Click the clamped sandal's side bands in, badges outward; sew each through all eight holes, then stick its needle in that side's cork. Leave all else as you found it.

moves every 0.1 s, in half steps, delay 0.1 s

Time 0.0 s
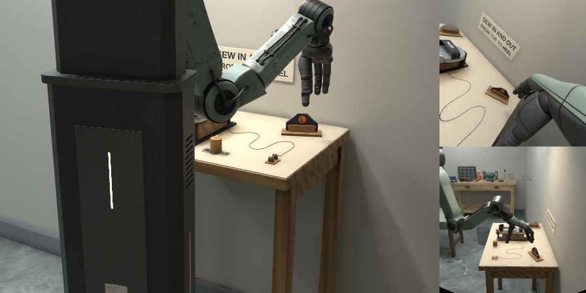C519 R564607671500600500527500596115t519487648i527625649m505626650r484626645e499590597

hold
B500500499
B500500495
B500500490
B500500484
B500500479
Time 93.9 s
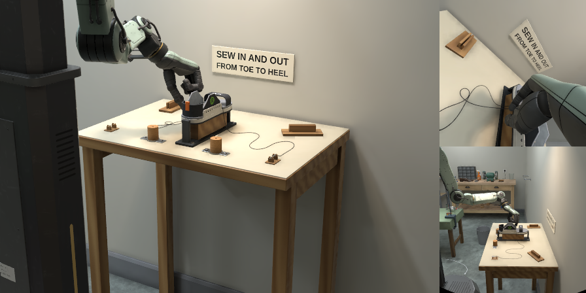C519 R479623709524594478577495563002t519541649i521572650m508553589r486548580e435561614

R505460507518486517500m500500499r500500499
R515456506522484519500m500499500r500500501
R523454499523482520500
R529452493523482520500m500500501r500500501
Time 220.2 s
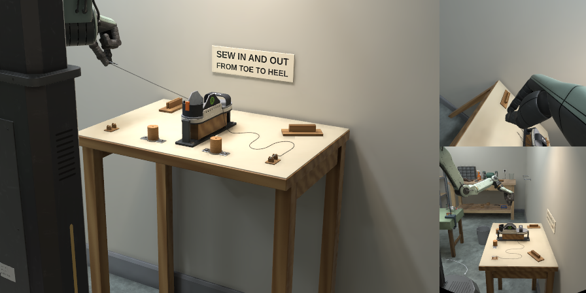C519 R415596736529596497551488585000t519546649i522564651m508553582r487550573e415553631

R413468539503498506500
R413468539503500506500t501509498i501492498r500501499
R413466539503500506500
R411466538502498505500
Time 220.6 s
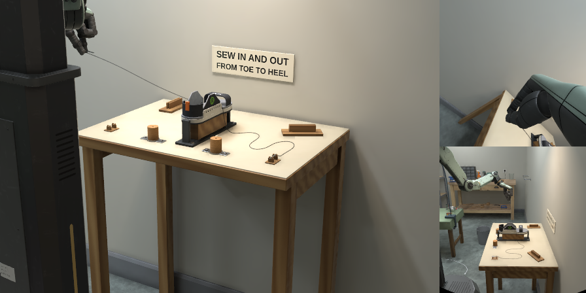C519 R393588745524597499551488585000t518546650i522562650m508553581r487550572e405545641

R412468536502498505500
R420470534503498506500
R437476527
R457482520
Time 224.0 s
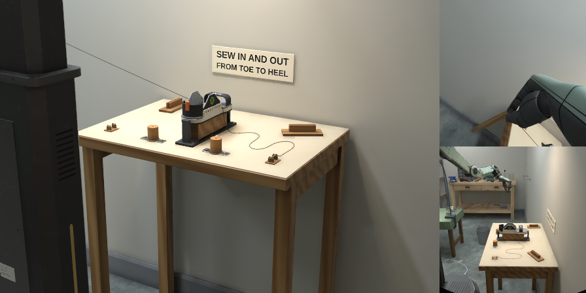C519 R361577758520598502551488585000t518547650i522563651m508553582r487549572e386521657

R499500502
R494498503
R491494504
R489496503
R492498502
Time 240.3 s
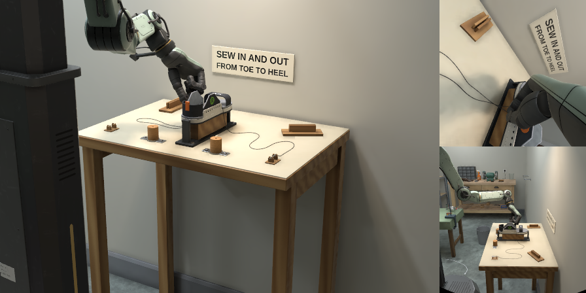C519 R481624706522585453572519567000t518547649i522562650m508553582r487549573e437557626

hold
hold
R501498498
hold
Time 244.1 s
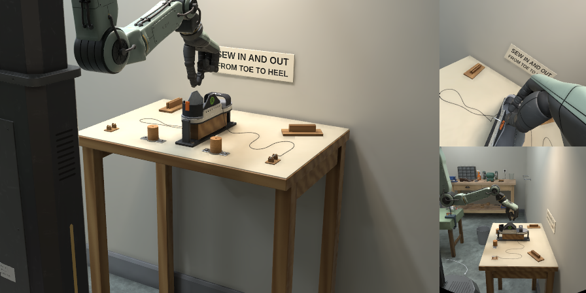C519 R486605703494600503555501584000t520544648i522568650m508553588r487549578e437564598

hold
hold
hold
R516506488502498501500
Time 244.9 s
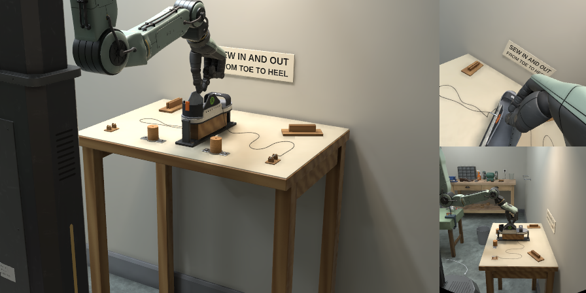C519 R490610700492600506554500584000t520544648i522568650m508553588r487549578e437564596

R496542503
R495534502
R495526502
R497516501
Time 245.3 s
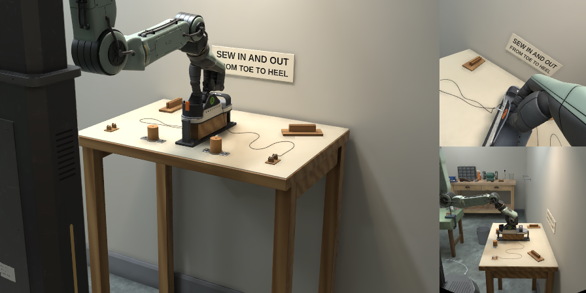C519 R489618700492600506554500584000t520544648i522569650m508553590r487549580e437564596

R500510500
hold
hold
Rr500499501
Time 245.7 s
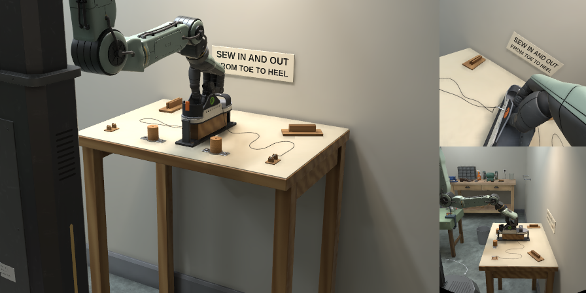C519 R489620700493600506554499584000t520544648i522569650m508553590r487549579e437564596

hold
hold
R498504499
hold
Rr500500501
hold
hold
R497506496
hold
Rr500501501
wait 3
R499508497
Rr500499502
hold
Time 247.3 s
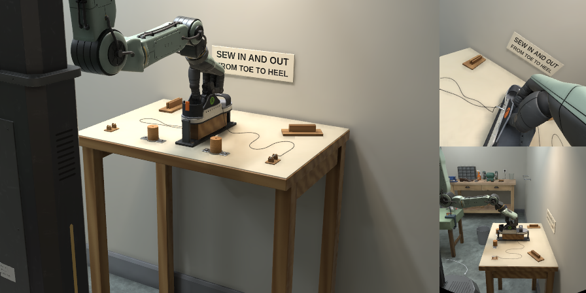C519 R489620700493600506554499584000t520544648i522569650m508553590r487549579e437564596

hold
Rt500502500i500498500r500500501
Rt500504500i500497500
Ri500496500
Rt499503500i500496500r500500501
Rt500503500i501496500
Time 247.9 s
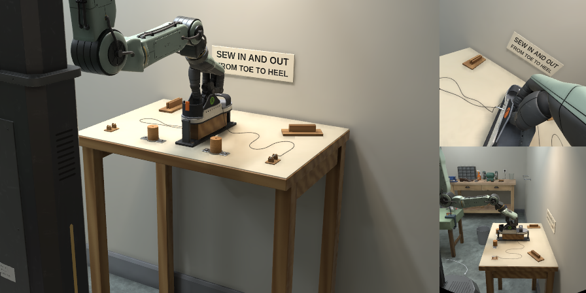C519 R489620700493600506554499584000t520547648i522567650m508553590r487548579e436564596

Rt500500499i500499500m500500499r499500500
Ri500500499m500500498r500500499
hold
Rt500502500i500499499m500500498r500500499
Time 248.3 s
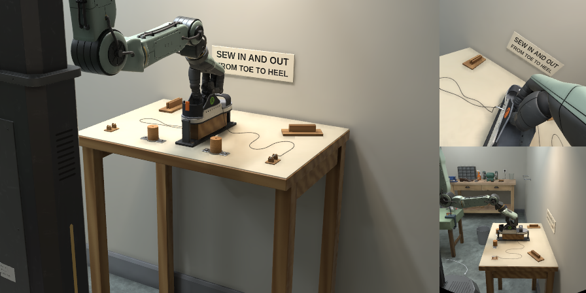C519 R489620700493600506554499584000t520546648i522566650m508553588r486549578e437564596

R497506496i500499500
hold
hold
R500504496i500498500
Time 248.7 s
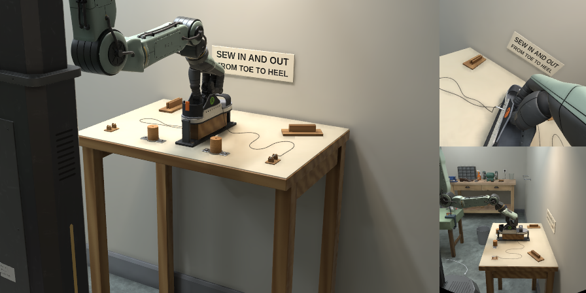C519 R489620700493600506554499584000t520547648i522566650m508553587r486549577e437564596

R504504493502502501500m500500499r500500499
R509502491502504501500
R512502491501506498500
R514500492502506496500i500498499
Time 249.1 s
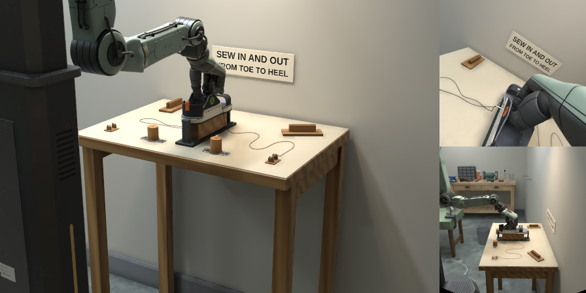C519 R490620700493600506555499584000t520547648i522566651m508553586r486549576e436564595

R514498492506504494500
R513496493505502491500
R510496494502502492500
R507496495499500493500
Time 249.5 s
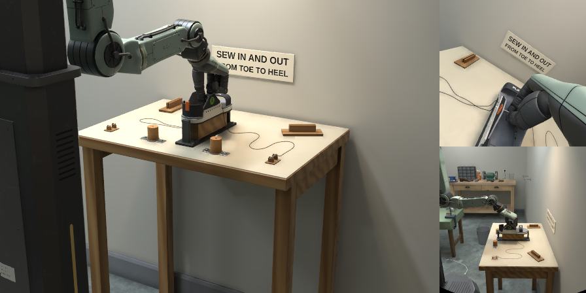C519 R494620698499600509557493582000t520547648i522566650m508553586r486549576e435564593

R506496497498500492500
R506498497498500495500
R505498496499500497500
R501498494499500497500
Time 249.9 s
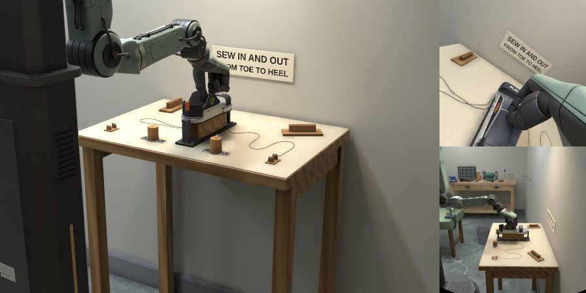C519 R495619697503600508557491582000t520547648i522566650m508553586r486549576e435564592

R497500494
R495500493
R495500493
R496500491
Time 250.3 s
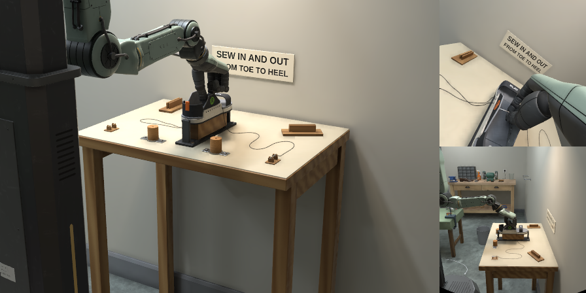C519 R495619696505600508557491582000t520547648i522566650m508553586r486549576e434564591

R495500493
hold
R499498502
R501498503
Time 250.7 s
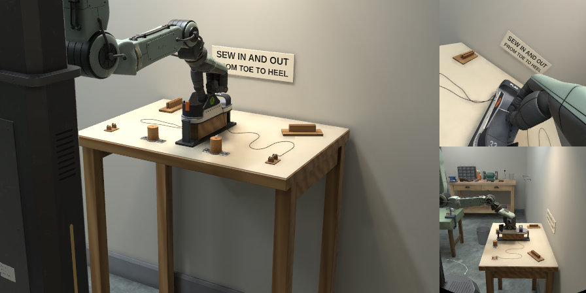C519 R494619694504600508557491582000t520547648i522566650m508553586r486549576e433564589

hold
hold
hold
Rt501502500
hold
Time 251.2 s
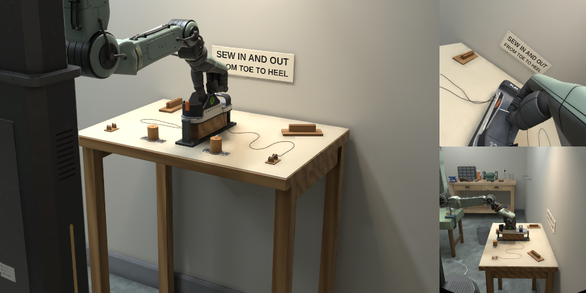C519 R494619695504600508557491582000t520547648i522566650m508553586r486549576e433564590

hold
R502498501
R501494503
hold
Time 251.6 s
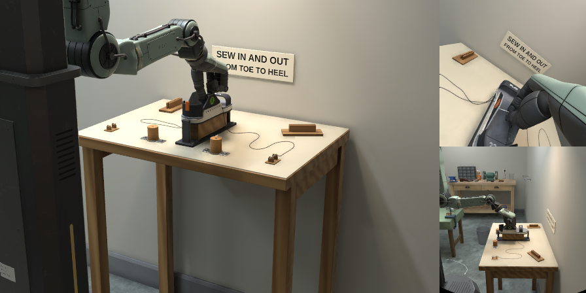C519 R494618695504600508557491582000t520547649i522566650m508553586r486549576e433564590

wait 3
R498500499
R497500501
R495500502
hold
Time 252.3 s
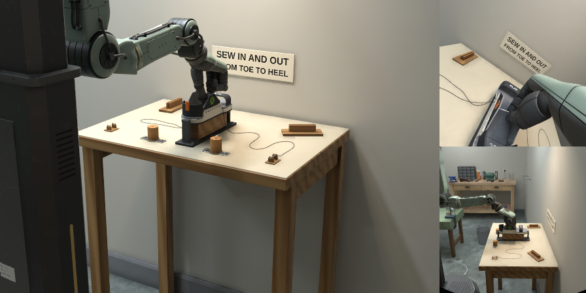C519 R494618695504600508557491582000t520547649i522566650m508553586r486549576e433564590

hold
hold
hold
R503500499
R505502498503500504500
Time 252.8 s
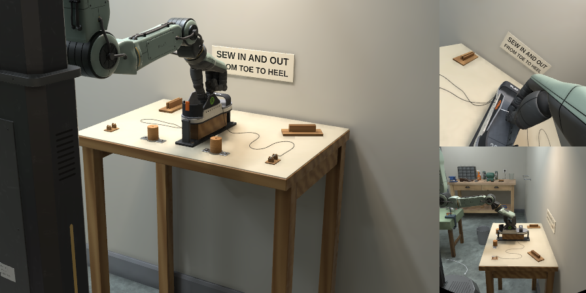C519 R493618695504600508557491582000t520547649i522566650m508553586r486549576e433564590

R504502500504500505500
R503500499503500504500
hold
hold
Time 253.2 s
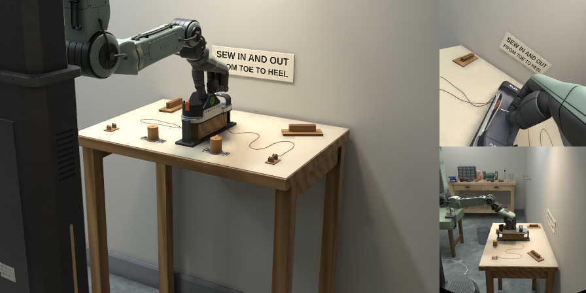C519 R494618695502600510557491582000t520547649i522566650m508553586r486549576e433564590

hold
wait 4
R497500496
R496500491
R496500491
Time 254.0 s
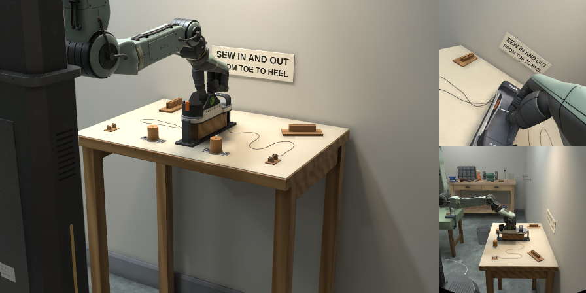C519 R494618695502600510557491582000t520547649i522566650m508553586r486549576e433564590

hold
R498500499
R500500500
R501500503
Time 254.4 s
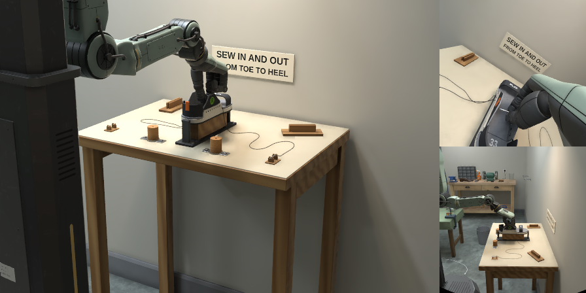C519 R493618693502600510557491582000t520547649i522566650m508553586r486549576e432564588

R503498506
hold
R501500503
hold
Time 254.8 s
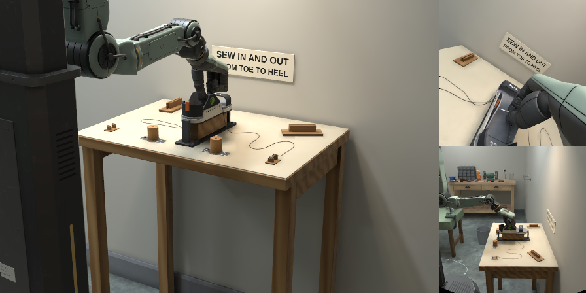C519 R494618694502600509557491582000t520547649i522566650m508553586r486549576e433564589

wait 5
R502498501
R499498502
R496500503
R496500503
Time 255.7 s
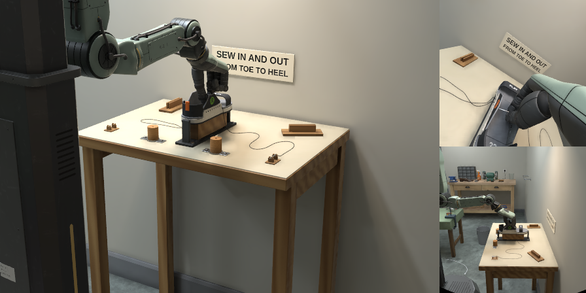C519 R494618695502600510557491582000t520547649i522566650m508553586r486549576e433564590

R496500503
hold
hold
hold
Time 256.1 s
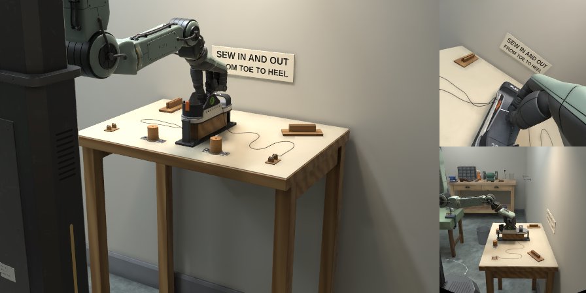C519 R493618695502600510557491582000t520547649i522566650m508553586r486549576e433564590

R500502500499500497500
R500504500496500495500
R500504500494500494500
R499504502495500493500
R499504502495500493500
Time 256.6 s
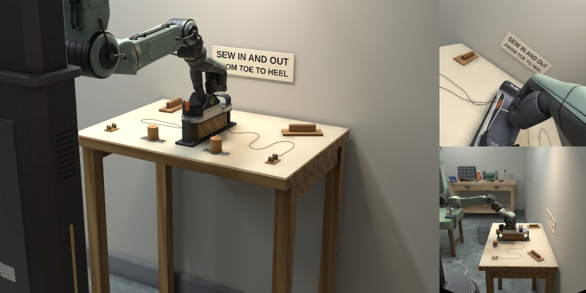C519 R493618695505600507557492582000t520547649i522566650m508553586r486549576e433564590

R500504500494500494500
R500504500494500494500
R500504500496500495500
R499502502497500496500
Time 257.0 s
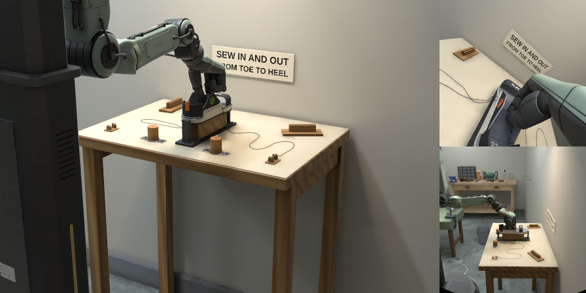C519 R493619695510599503556492582000t520547649i522566650m508553586r486549576e433564590

hold
hold
hold
R500496500
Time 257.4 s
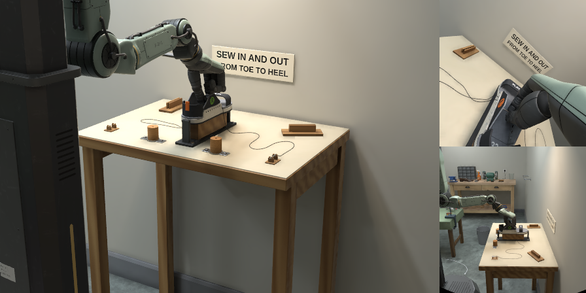C519 R493620695511599502556492582000t520547649i522566650m508553586r486549576e433564591

R500494500
hold
hold
hold
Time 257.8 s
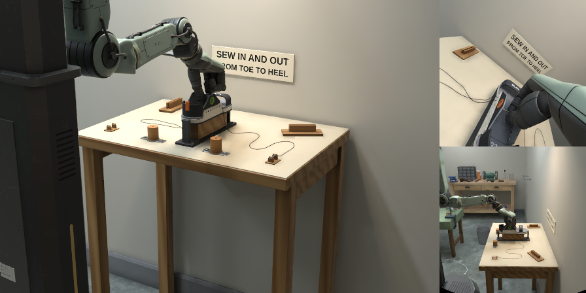C519 R493619695511599502556492582000t520547649i522566650m508553586r486549576e433564591

hold
R497500501
hold
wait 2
R499500502
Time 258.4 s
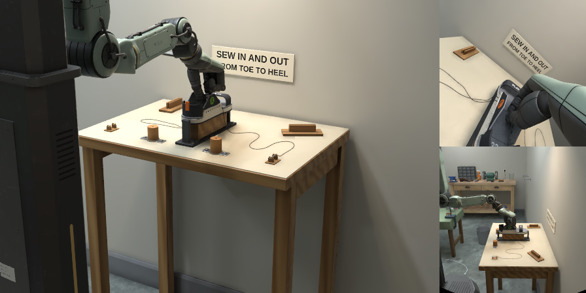C519 R493619695511599502556492582000t520547649i522566650m508553586r486549576e433564591

R497500501
hold
hold
hold
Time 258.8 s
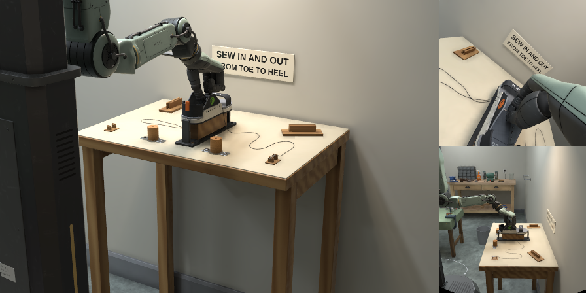C519 R493619695511599502556492582000t520547649i522566650m508553586r486549576e433564591

R503500499
hold
R503498499
R502498501
hold
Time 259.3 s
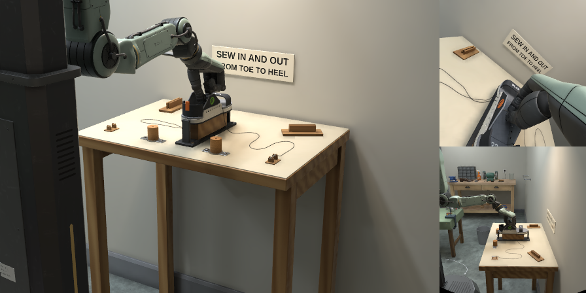C519 R493619695511599502556492582000t520547649i522566650m508553586r486549576e433564591

hold
hold
R497500501
hold
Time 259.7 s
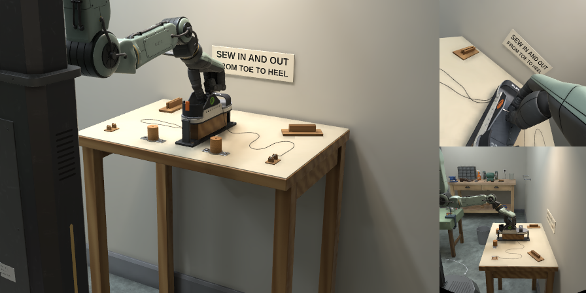C519 R493619695511599502556492582000t520547649i522566650m508553586r486549576e433564591

hold
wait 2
R499500502
hold
hold
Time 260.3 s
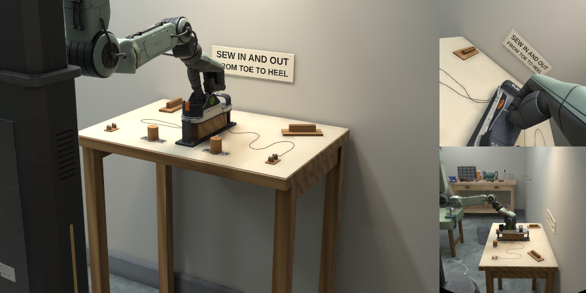C519 R493619696511599502556492582000t520547649i522566650m508553586r486549576e433564591

hold
R497502501
hold
hold
hold
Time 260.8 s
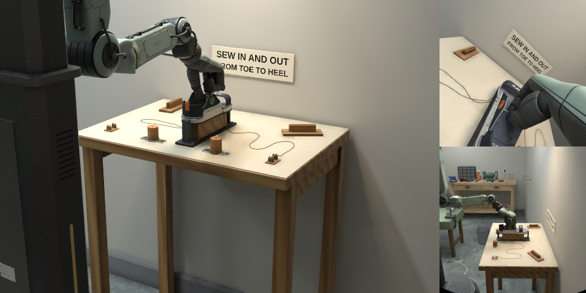C519 R493619696511599502556492582000t520547649i522566650m508553586r486549576e433564591

R501500498
R504498497
R504498497
hold
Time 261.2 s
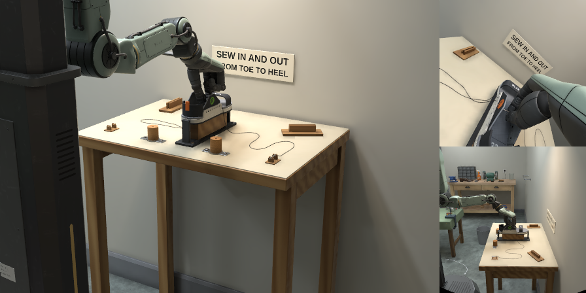C519 R493619695511599502556492582000t520547649i522566650m508553586r486549576e433564591

hold
R498496499
hold
R497498501
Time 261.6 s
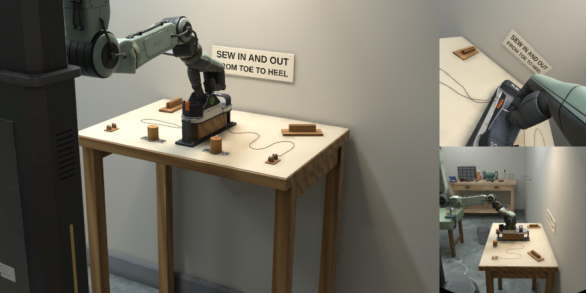C519 R493618695511599502556492582000t520547649i522566650m508553586r486549576e433564591

hold
hold
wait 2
R499498502
hold
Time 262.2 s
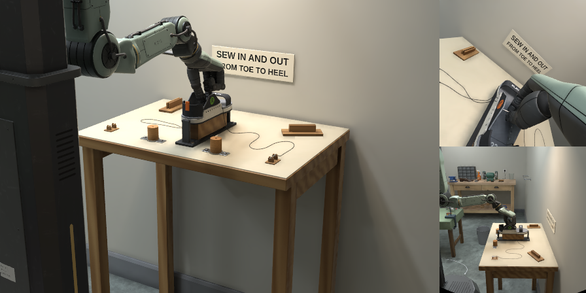C519 R493618695511599502556492582000t520547649i522566650m508553586r486549576e433564591

R497500501
hold
hold
hold
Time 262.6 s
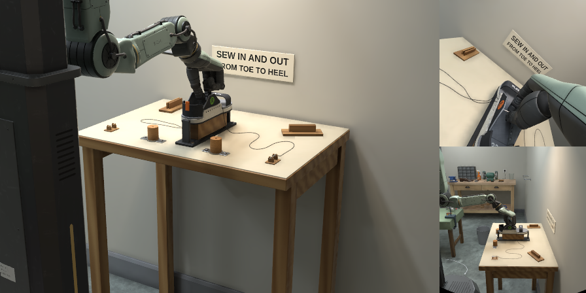C519 R492618695511599502556492582000t520547649i522566650m508553586r486549576e433564591

R499500502
hold
hold
hold
